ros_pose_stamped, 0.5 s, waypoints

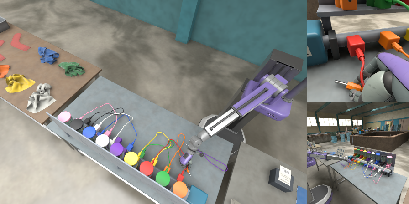R 805 -240 14, 27 51 -82, 83 -55 -7, 0, tips 15 37 121, 16 60 122, 7 32 71, -8 28 66, -17 31 58. Base. Camera 1222 -362 1309, -50 -26 -83, -54 84 6
pose: {position: {x: 0.8048, y: -0.2396, z: 0.0140}, orientation: {x: -0.846, y: -0.441, z: -0.247, w: 0.171}}
gripper: {position: 0.0000}
thumb: {thumb_x: 0.0146, thumb_y: 0.0367, thumb_z: 0.1214}
index: {index_x: 0.0159, index_y: 0.0604, index_z: 0.1219}
middle: {middle_x: 0.0066, middle_y: 0.0321, middle_z: 0.0714}
ring: {ring_x: -0.0078, ring_y: 0.0277, ring_z: 0.0659}
little: {little_x: -0.0170, little_y: 0.0307, little_z: 0.0576}
base: {forward: 0.0000, left: 0.0000, turn_left: 0.000}

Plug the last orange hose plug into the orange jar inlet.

pose: {position: {x: 0.8059, y: -0.2364, z: 0.0138}, orientation: {x: -0.844, y: -0.446, z: -0.247, w: 0.168}}
gripper: {position: 0.0077}
thumb: {thumb_x: 0.0149, thumb_y: 0.0281, thumb_z: 0.1222}
index: {index_x: 0.0152, index_y: 0.0673, index_z: 0.1230}
middle: {middle_x: 0.0066, middle_y: 0.0364, middle_z: 0.0862}
ring: {ring_x: -0.0088, ring_y: 0.0299, ring_z: 0.0747}
little: {little_x: -0.0182, little_y: 0.0326, little_z: 0.0701}
base: {forward: 0.0001, left: 0.0000, turn_left: 0.000}
